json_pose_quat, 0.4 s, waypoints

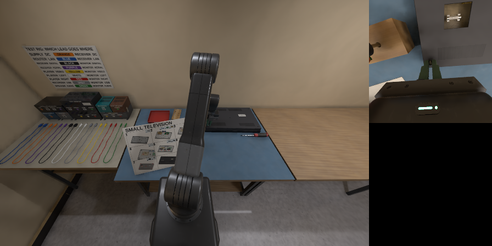R 587 -189 70, 0 0 -100, -2 -100 0, 8. Base. Head 0 45. Camera -86 -1 757, 71 0 -71, 0 -100 0
{"arm": {"position": [0.587, -0.189, 0.070], "rotation": [0.000, -1.000, 0.008, 0.000], "gripper": 0.008}, "base": [0.000, 0.000, 0.000], "head": [0.001, 0.785]}

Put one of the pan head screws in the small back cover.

{"arm": {"position": [0.587, -0.189, 0.063], "gripper": 0.000}}
